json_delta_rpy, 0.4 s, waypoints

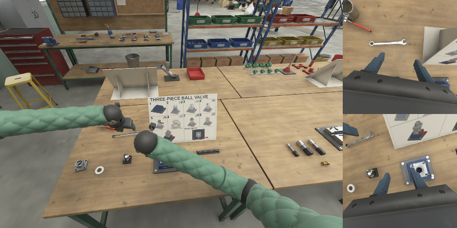R 563 103 146, 46 3 -89, 7 -100 0, 54. L 703 261 144, 42 -3 -91, -7 -100 0, 80. Base. Head 0 42. Camera 146 5 765, 74 0 -68, 0 -100 0

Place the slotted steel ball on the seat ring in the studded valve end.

{"right": {"position": {"x": -18.5, "y": 126.6, "z": -44.3}, "rotation": {"roll": -0.3, "pitch": 4.7, "yaw": -0.2}}, "left": {"position": {"x": 74.1, "y": 124.4, "z": -26.7}, "rotation": {"roll": -1.0, "pitch": -14.0, "yaw": -5.4}}, "head": {"pan": 0.0, "tilt": -0.1}}
